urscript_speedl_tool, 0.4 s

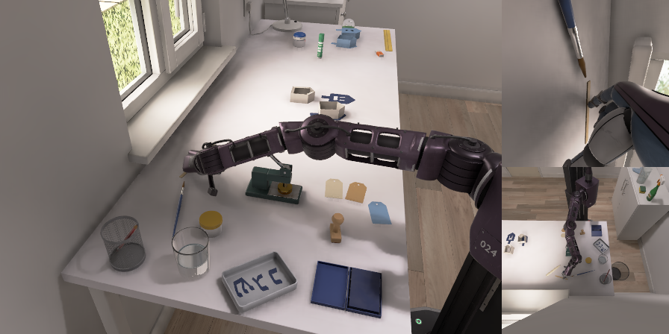R -149 725 940, 24 70 68, -96 7 27, 61, tips 13 -11 103, 13 88 104, 6 37 62, -8 33 55, -18 32 49. Camera 737, 0 60 80, 100 1 0

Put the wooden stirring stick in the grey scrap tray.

speedl(in_tool([0.000, -0.019, 0.002, 0.09, 0.04, 0.06]), a=5)
rq_move(72)
set_thumb([0.000, 0.000, 0.000])
set_index([0.000, -0.010, 0.001])
set_middle([0.000, 0.000, 0.000])
set_ring([0.000, 0.000, 0.000])
set_little([0.000, 0.000, 0.000])
